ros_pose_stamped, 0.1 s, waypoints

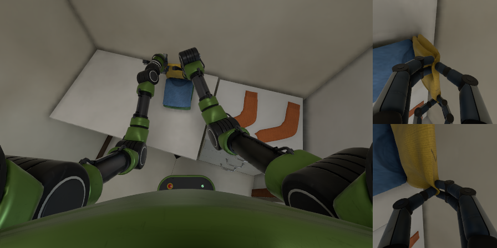R 749 -22 969, 80 -6 -60, 59 -7 80, 0, tips 0 -5 140, 12 7 144, -12 7 145. L 765 113 969, 64 -20 -74, 71 -21 67, 0, tips 0 8 141, 12 -10 144, -12 -9 145. Base. Camera 95 1 1657, 40 0 -92, 0 -100 0
right_pose: {position: {x: 0.7495, y: -0.0224, z: 0.9689}, orientation: {x: 0.662, y: 0.600, z: 0.309, w: 0.326}}
right_gripper: {position: 0.0000}
right_thumb: {thumb_x: 0.0000, thumb_y: -0.0050, thumb_z: 0.1403}
right_index: {index_x: 0.0115, index_y: 0.0072, index_z: 0.1442}
right_middle: {middle_x: -0.0115, middle_y: 0.0074, middle_z: 0.1448}
left_pose: {position: {x: 0.7651, y: 0.1129, z: 0.9692}, orientation: {x: 0.747, y: 0.558, z: 0.214, w: 0.291}}
left_gripper: {position: 0.0004}
left_thumb: {thumb_x: 0.0000, thumb_y: 0.0080, thumb_z: 0.1414}
left_index: {index_x: 0.0115, index_y: -0.0095, index_z: 0.1445}
left_middle: {middle_x: -0.0115, middle_y: -0.0094, middle_z: 0.1447}
base: {forward: 0.0000, left: 0.0000, turn_left: 0.000}

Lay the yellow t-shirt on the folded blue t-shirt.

right_pose: {position: {x: 0.7466, y: -0.0219, z: 0.9649}, orientation: {x: 0.661, y: 0.600, z: 0.310, w: 0.328}}
right_thumb: {thumb_x: 0.0000, thumb_y: 0.0158, thumb_z: 0.1270}
right_index: {index_x: 0.0115, index_y: -0.0117, index_z: 0.1343}
right_middle: {middle_x: -0.0115, middle_y: -0.0136, middle_z: 0.1336}
left_pose: {position: {x: 0.7614, y: 0.1142, z: 0.9654}, orientation: {x: 0.747, y: 0.558, z: 0.214, w: 0.291}}
left_gripper: {position: 0.0000}
left_thumb: {thumb_x: 0.0000, thumb_y: -0.0152, thumb_z: 0.1274}
left_index: {index_x: 0.0115, index_y: 0.0104, index_z: 0.1346}
left_middle: {middle_x: -0.0115, middle_y: 0.0110, middle_z: 0.1344}
base: {forward: -0.0002, left: 0.0001, turn_left: 0.000}
